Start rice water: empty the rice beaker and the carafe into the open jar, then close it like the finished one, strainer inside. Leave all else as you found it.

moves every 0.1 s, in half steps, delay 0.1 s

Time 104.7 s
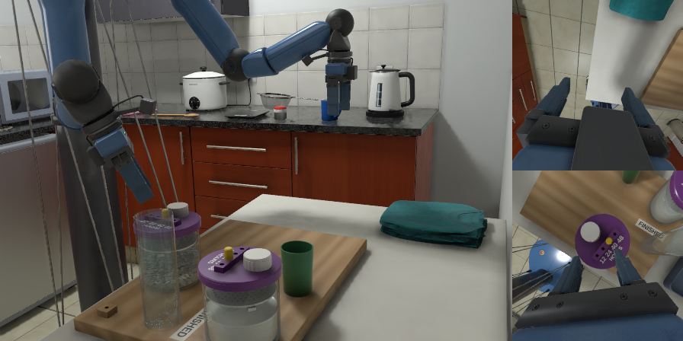C514 R443563470542590510525499403059e393528536 L554545588500600500455500411094e485512620

R416494538501500494500
R425496533499502494500
R443496527501500494500
R460498519504498498500
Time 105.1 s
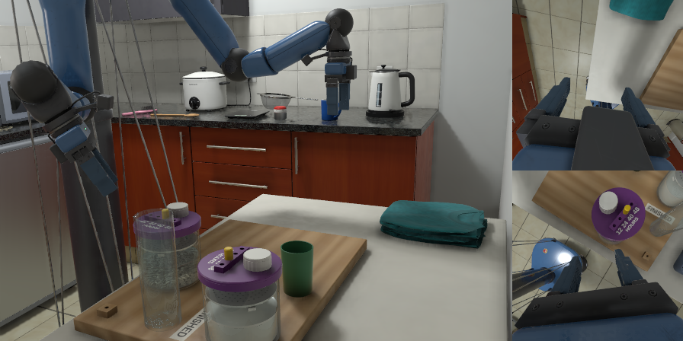C514 R427562478546588510524498403059e389529549 L554545588500600500455500411094e485512620

R479500509504498500500
R492500503
hold
hold
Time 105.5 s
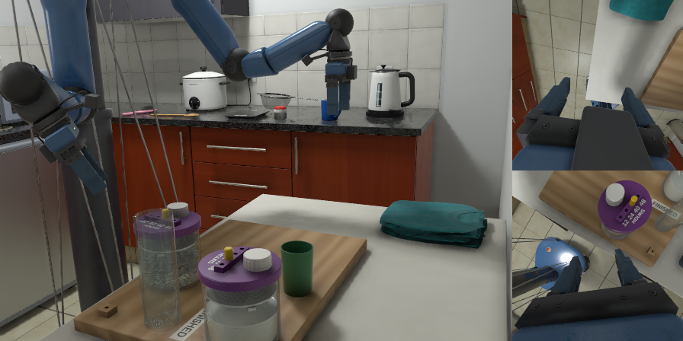C514 R421562480548587512525500403059e389529551 L554545588500600500455500411094e485512620

hold
hold
hold
hold
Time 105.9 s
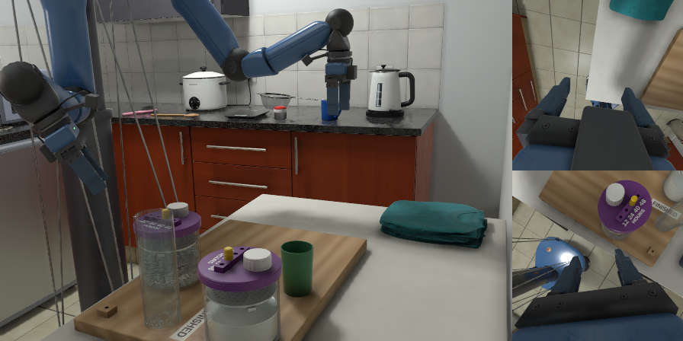C514 R421562480548587512525500403059e389529551 L554545588500600500455500411094e485512620

hold
hold
hold
hold
